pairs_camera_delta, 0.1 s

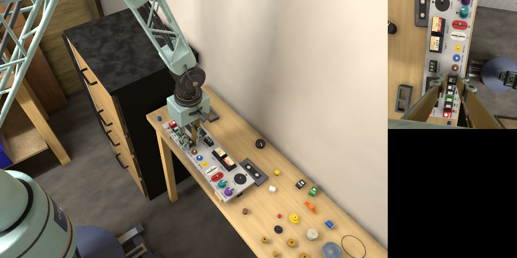R -13 49 1101, 2 63 78, -82 46 -35, 29. Base. Camera 947, -2 -63 -78

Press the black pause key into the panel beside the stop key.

position x=+1 y=+0 z=+0 grip=+15 | base forward=+0 left=+0 turn_left=+0.0
